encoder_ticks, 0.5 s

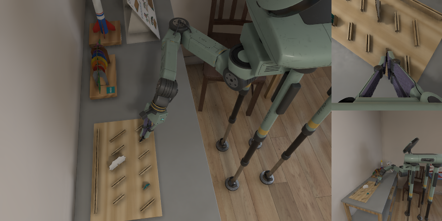R joints 58 90 -83 139 -107 73 49, 641 131 43, 41 29 -86, 55 -83 -1, 2. Torso joints 603. Base. Camera 596 688 1065, -4 -55 -84, -99 11 -2
2713,3072,1098,3625,828,2881,2611,2,603,0,0,2048

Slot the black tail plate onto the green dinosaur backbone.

2710,3092,1146,3617,878,2896,2604,0,603,0,0,2048
